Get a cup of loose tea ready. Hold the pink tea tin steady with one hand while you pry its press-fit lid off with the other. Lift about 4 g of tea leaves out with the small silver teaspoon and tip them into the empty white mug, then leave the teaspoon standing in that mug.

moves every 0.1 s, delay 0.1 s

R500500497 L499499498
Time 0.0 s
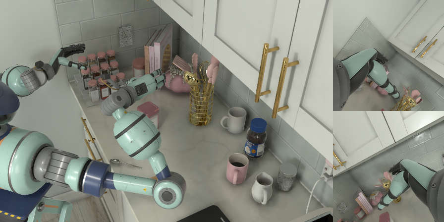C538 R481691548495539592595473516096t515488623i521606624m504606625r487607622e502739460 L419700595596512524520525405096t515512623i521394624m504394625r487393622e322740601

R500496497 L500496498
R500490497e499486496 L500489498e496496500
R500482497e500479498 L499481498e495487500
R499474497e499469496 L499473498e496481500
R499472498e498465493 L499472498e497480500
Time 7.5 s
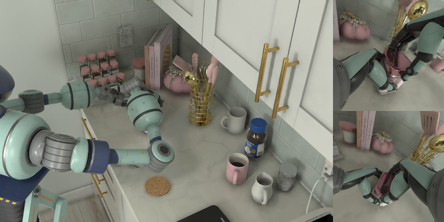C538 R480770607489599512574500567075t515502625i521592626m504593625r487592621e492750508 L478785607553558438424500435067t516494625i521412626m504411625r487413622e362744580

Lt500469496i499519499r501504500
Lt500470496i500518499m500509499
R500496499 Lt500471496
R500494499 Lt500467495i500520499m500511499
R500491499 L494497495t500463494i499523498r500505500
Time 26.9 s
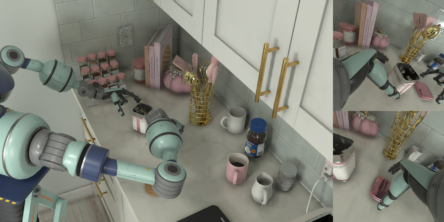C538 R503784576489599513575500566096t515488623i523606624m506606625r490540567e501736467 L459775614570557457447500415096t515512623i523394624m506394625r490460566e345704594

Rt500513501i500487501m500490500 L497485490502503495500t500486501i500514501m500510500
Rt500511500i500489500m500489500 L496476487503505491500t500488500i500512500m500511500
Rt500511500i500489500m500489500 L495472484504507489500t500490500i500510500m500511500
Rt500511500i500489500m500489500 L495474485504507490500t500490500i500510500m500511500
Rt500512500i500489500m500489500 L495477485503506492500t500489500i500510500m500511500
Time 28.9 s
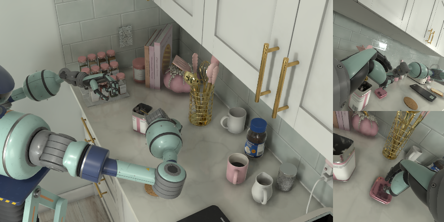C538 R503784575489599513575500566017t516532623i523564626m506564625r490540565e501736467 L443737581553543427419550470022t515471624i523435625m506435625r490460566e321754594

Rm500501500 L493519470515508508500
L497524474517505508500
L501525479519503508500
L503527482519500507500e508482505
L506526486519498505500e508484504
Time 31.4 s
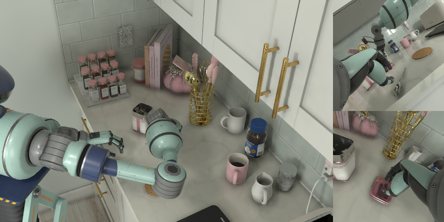C538 R503784575489599513575500566022t515528624i524565626m506566625r490540566e501736467 L450783549552585511417553482022t515472624i523434625m506435625r490460566e334774577

L501517502499500507500
L500518501499500505500
L499516501499500503500
L499512505500499501500
L500507511
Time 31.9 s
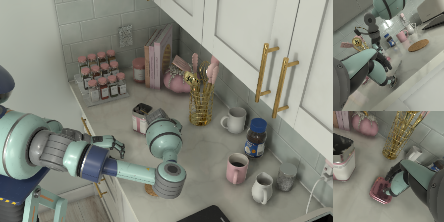C538 R503784576489599513575500566022t515528624i524565626m506566625r490540566e501736467 L450791550545589510413546481022t515472624i523434625m506435625r490460566e334774577

L500503517500498500500
L500502522500496501500t499502501e495491510
L500501524500496500500
L500501525500496500500t498504501
L499501525501497500500t498505501
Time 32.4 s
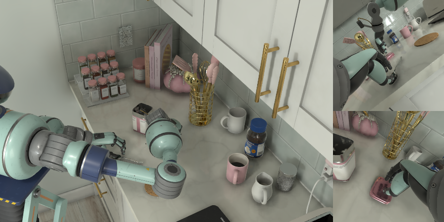C538 R503784575489599513575500566022t515528624i524565626m506566625r490540566e501736467 L450793561544589512414546477019t516469624i523434625m506435625r490460566e331772580

L500500523501497500500t497506501
L500496521500497500500
L500490516500497501500t497508501i500498500m500497500
L500485509499496503500t498511501i500494500m500494500
L500483500498495505500t501509500i500491500m500491500
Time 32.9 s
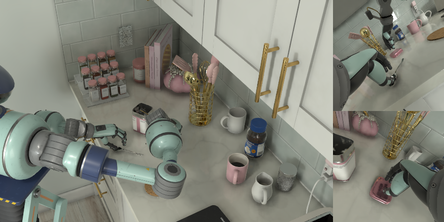C538 R503784576489599513575500566022t515528624i524565626m506566625r490540566e501736467 L450791571543589514415545472025t514474625i523434625m506434625r490460566e330770582

L499488496496493508500t501508499i500489500m500490500e516485505
L499494495494491511500e520485503
L500498495493490513500t501502500
L500499495493489513500
L500498496493489513500e524482500
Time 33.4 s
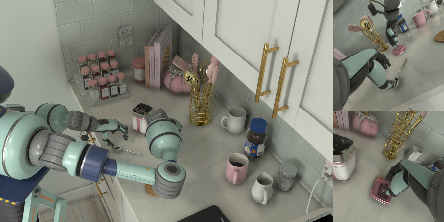C538 R503784575489599513575500566022t515528624i524565626m506566625r490540566e501736467 L450787570524596510414526456048t515485624i523422625m506422625r490460566e341763583

L499498495493490513500e524474504
L499498496494491512500e520472505
L499499496495492510500e517476503
L499499497497494507500e511481503
L499499498498497505500
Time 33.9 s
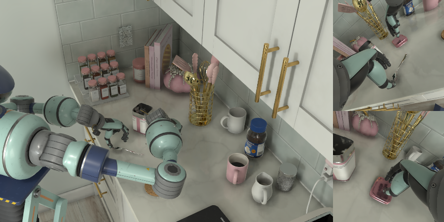C538 R503784576489599513575500566022t515528624i524565626m506566625r490540566e501736467 L449787569504600502419505441048t515484625i523421625m506422625r490460566e350752584

Le503493502
hold
hold
L499499499500499500500
hold
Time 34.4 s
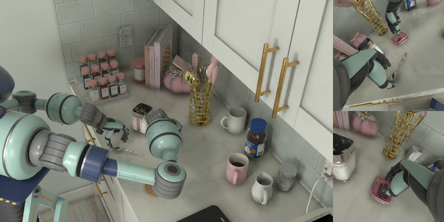C538 R503784576489599513575500566022t515528624i524565626m506566625r490540566e501737467 L448787569500600500421500439048t515484625i523421625m506422625r490460566e353749585

L500500498500500500500
Lt500497500i500501500m500501500
L499500499500499500500t500494500i500505500m500505500e500497501
L499500499499496500500t500494500i500508500m500508500e501493502
L500500500498492499500t500495500i500510500e502490503
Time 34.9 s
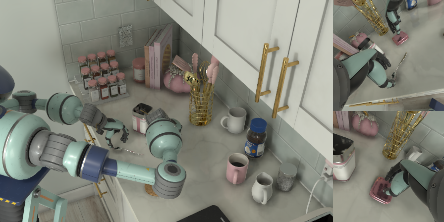C538 R503784576489599513575500566022t515528624i524565626m506566625r490540566e501736467 L448787569500600500423500436038t515480625i523426625m506427625r490460566e353747585

L500502500498489499500t500496500i500504500e504489502
L500502502497485499500t500496500i500504500m500504500e507489500
L500502502497483500500t500498499i500501500m500501500
L500502503496482499500t501487497i500507499m500506499r500500498
L500503502496482499500t500499500i501500500m500499500r500500501
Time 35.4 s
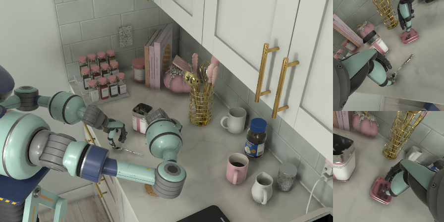C538 R503784576489599513575500566022t515528624i524565626m506566625r490540566e501736467 L449788570502600495440497420028t515475624i523432625m506432625r490460566e356743585

L500503502497483499500t500492498i500504499m500504499r500500499e507503494
L500503502497484500500t499505502i500498501m500499501r500500501e507497496
L499504502497487500500t499504501e505495498
L499506500498491500500e503497499
L499509500500495499500t500502500i500499500e501501499
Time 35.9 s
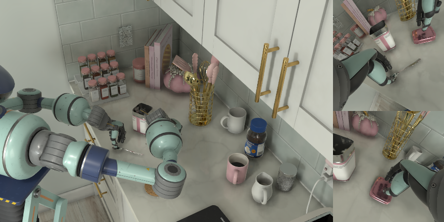C538 R503784576489599513575500566022t515528624i524565626m506566625r490540566e501736467 L449791572505599490465492407025t515473624i524433626m506433625r490460566e360743582

L499511499500498500500
L500510499
L500508499
L500506498
L499504498
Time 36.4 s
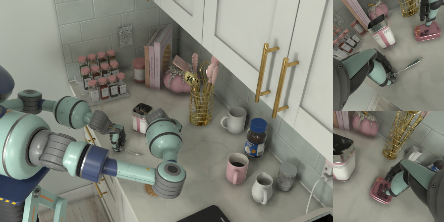C538 R503784576489599513575500566022t515528624i524565626m506566625r490540566e501736467 L449795572506599490467493406026t515474624i524433626m506434625r490460566e360745581

L499504498m501498501
hold
hold
L498502496t500498500i500502500m500500501
L498501495t500495500i500505500m500503501
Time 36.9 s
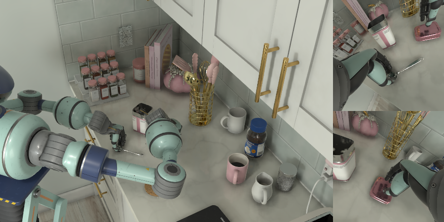C538 R503784575489599513575500566022t515528624i524565626m506566625r490540566e501736467 L449795572506599491467493406025t515474624i524433625m507434624r490460566e360745581

L498501494
L497501494t500496500i500505500m500504501
L497501494t500496500i500505500m500504501
L498501494t500496500i500505500m500504500
L498501494t500496500i500506500m500505500
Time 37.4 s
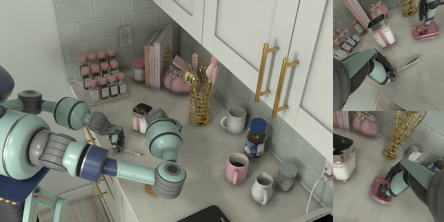C538 R503784575489599513575500566022t515528624i524565626m506566625r490540566e501736467 L448795570506599491467493406012t515467624i524441626m506440625r490460566e360746581

L498500495t500496500i500506500m500504500
Lt500501500i500500499m500504501
Lm500504501
Li500498500m500504501
L499500498t500497499i500501500m500500499
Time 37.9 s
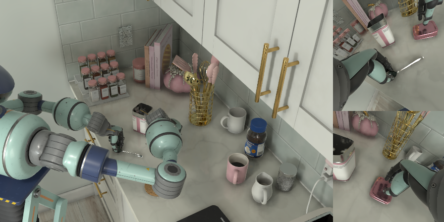C538 R503784576489599513575500566022t515528624i524565626m506566625r490540566e501736467 L448795569506599490467493406008t515468625i524443625m506447626r490460566e360746581

Lt501492498i499504499m500501498r500500499
Lt501489497i499505498m500502498r500500497
hold
Lr500500497
Lt500494498i499503499m499503498r500500497
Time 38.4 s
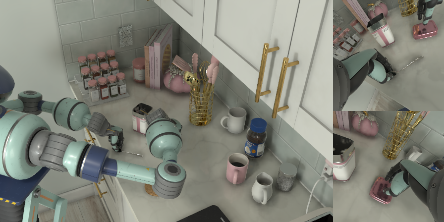C538 R503784576489599513575500566022t515528624i524565626m506566625r490540566e501736467 L448795569505599490467492406000t516462623i523446624m507447624r490460563e360746580

L499497499t500493498
L499495499r500500497
L500492498m500503499r500499497
L500490498
L499487498r500499498
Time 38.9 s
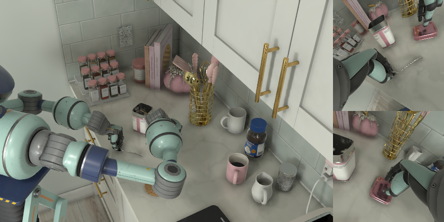C538 R503784576489599513575500566022t515528624i524565626m506566625r490540566e501736467 L448793569505599490467492406000t515461623i523446624m506447624r490459559e360745581

L499484499i500504499r500499498
L499483499
L500486498
L500492498t500492498m500504499r500499499
hold
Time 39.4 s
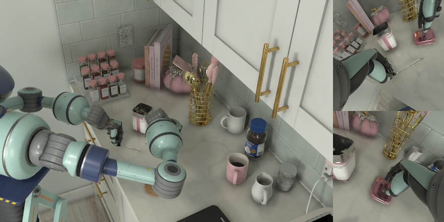C538 R503784576489599513575500566022t515528624i524565626m506566625r490540566e501736467 L448786569506599490467492406000t515461623i524447624m506447624r490458556e360742581

hold
hold
R499497499501499500500 L499497499498499499500t501491497i499505499m499505498e497495504
R498495499503498500500 L499495500496498499500e496491506
R497491499507495500500 L498491502493496498500e495488508
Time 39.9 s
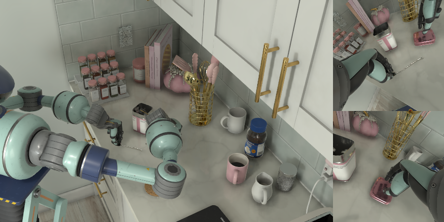C538 R503784576489598513574499567022t515528624i524565626m506566625r490540566e501736467 L448786569506599488468491406000t515461624i524447625m506448625r490457556e360741582

R496488499509492499500 L498489503489494497500e492487510
R495484499512490499500 L497485504486492496500e490484512
R494482499513489500500 L497483505484491496500e490481512
R495481499514488500500 L497482505483490496500e488481512
R494481499515488500500 L498483504483490496500e488480511
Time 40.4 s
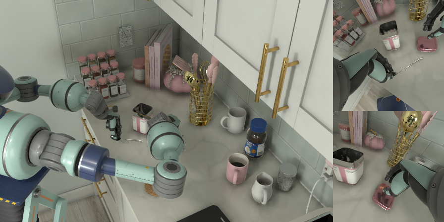C538 R500776577486595529562486577022t515528624i524565626m506566625r490540566e501728460 L448779571515594468479471407000t515461624i524447625m506448625r490457556e357733587

R494481498515488500500 L497483505483490495500e487482511
R493482498514488500500 L497483504484491495500e486485510
R492482498514488499500 L497483504484491496500e487490508
R491483498514487500500 L497484505483490496500e488493507
R489484498514487500500 L497484504483490496500e486498507
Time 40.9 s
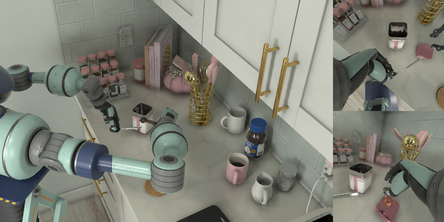C538 R496766579478585548543465583022t515528624i524565626m506566625r490540566e500715453 L447770573529579446491446416000t515461624i524447625m506448625r490457556e349723593

R487484497515487500500 L497484504483491495500
R486485495515488500500 L497485504483491495500
R487482495516488500500e503501508 L497484504483490496500e494510503
R485484495516488501500e503504509 L496485504483490496500e489512503
R484485495515488501500 L497484503483491495500e490516502
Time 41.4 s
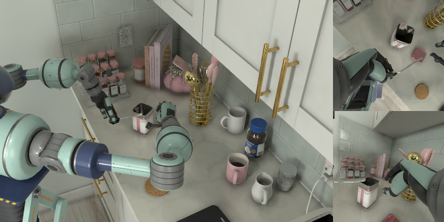C538 R492756582466570562524443578022t515528624i524565626m506566625r490540566e500711453 L447761575546557432500423436000t515461624i524447625m506448625r490457556e342724596

R484486495515488500500 L496487503484491496500
R485484495515488500500 L497484503484490496500
R485486495515489500500 L497485503483490496500
R485487496516490500500 L498485502483491495500
R485487498516490501500 L497485502484491495500
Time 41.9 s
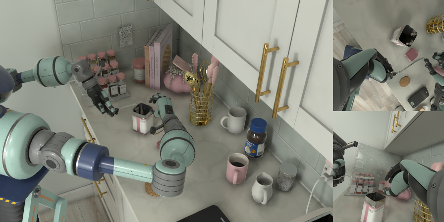C538 R485748585451550571508422562022t515528624i524565626m506566625r490540566e500726455 L446752577563528428502406465000t515461624i524447625m506448625r490457556e334732598

R484486500516489501500 L497485502483491495500
R485486503515489500500 L497486503483490496500
R485487505515490500500 L498486503483490496500t500491498i498505498
R485486506516490501500 L497485502484491496500
R486487505516490501500 L497485501484491495500
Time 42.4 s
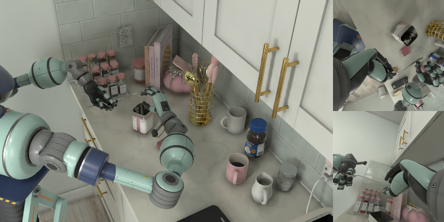C538 R478741588438532571500409541022t515528624i524565626m506566625r490540566e499741462 L446745580576504435498400492000t515462624i523447625m506448625r490457556e329738598

R487488504514491500500 L498486501485491496500
R489490502511492500500 L498489501487493497500
R492492501508494500500 L498491500491495497500
R496495500505497500500 L499495499495497498500
L500496498498498499500
